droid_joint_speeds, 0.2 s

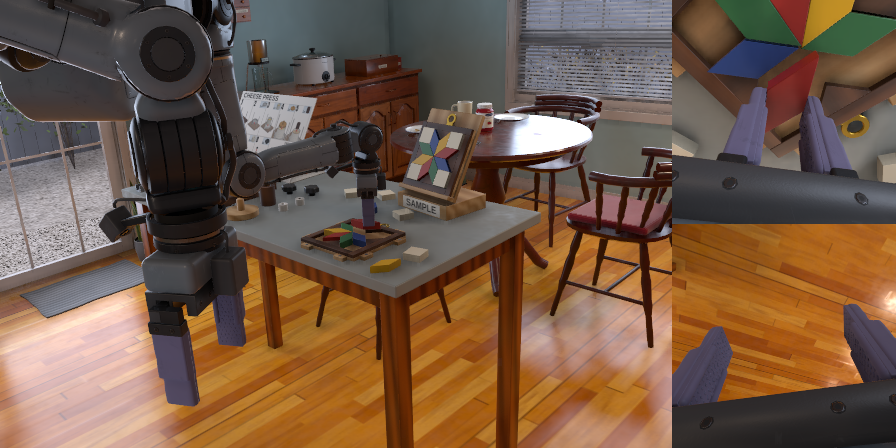R joints -32 107 14 119 -67 4 127, 356 -448 280, 0 0 -100, 0 100 0, 94. L joints 1 -1 59 96 -14 -96 -32, 263 567 62, 0 1 -100, -22 98 1, 30. Torso joints 689. Base. Camera 646 -936 607, -28 90 -34, 96 28 -7

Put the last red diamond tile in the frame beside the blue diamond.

[0.01, 0.00, 0.00, 0.00, 0.00, 0.00, 0.00, 0.00, 0.01, -0.01, -0.08, -0.05, 0.09, 0.05, 0.16, 1.00, 0.000, 0.000, 0.000, 0.00]
